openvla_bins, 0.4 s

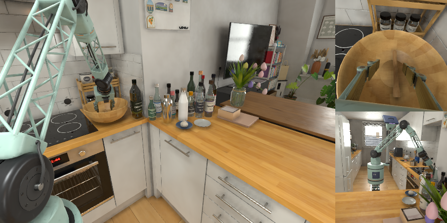R -495 -26 1294, -30 50 81, 87 -21 45, 90. Camera 1493, -1 -92 -40

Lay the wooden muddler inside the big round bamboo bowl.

142 80 81 128 128 128 131
